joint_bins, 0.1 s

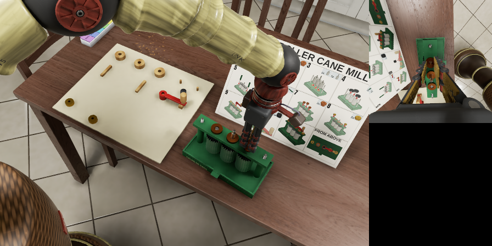R joints 4 38 22 72 1 48 -123, 726 -46 171, 0 1 -100, -88 -47 -1, 21. Torso joints 261. Camera 356 -373 898, 26 51 -82, 90 -44 1

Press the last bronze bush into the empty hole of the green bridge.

128 129 128 128 128 127 128 33 128
